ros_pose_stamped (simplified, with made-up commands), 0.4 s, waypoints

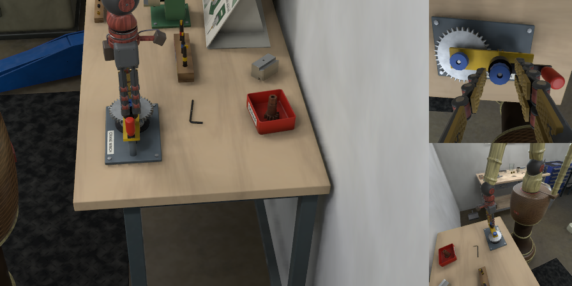R 488 -11 141, -1 0 -100, -23 -97 0, 42. Camera 69 -1293 1181, 34 67 -66, 90 -44 1
pose: {position: {x: 0.4880, y: -0.0108, z: 0.1406}, orientation: {x: 0.993, y: -0.117, z: -0.003, w: 0.002}}
gripper: {position: 0.0421}

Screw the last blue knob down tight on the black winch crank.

pose: {position: {x: 0.4881, y: -0.0105, z: 0.1407}, orientation: {x: 0.993, y: -0.118, z: -0.004, w: 0.002}}
gripper: {position: 0.0223}
